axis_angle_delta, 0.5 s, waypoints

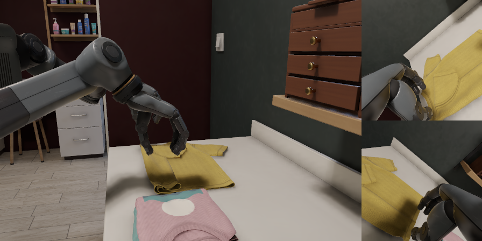R 572 -41 102, 4 2 -100, 93 37 5, 37, tips 17 20 123, 26 74 125, 6 74 124, -15 74 121. L 471 212 101, 4 3 -100, -93 -36 -5, 38, tips 17 -20 123, 26 -74 125, 6 -74 124, -15 -74 121. Base. Camera 706 -634 310, -15 96 -24, 99 15 -1

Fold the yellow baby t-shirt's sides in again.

right position: 1.4 0.4 0.0; rotation: 0.60 -0.73 -0.33 0.1; gripper: 2.9; thumb: 0.0 0.4 0.0; index: 0.0 -0.5 0.0; middle: 0.0 -0.4 0.0; ring: 0.0 -0.5 0.0
left position: 2.5 0.4 0.0; rotation: 0.38 -0.91 -0.20 0.1; gripper: 2.0; thumb: 0.1 -1.6 -0.3; index: -0.1 1.0 -0.2; middle: 0.0 0.5 -0.1; ring: 0.0 0.3 0.0
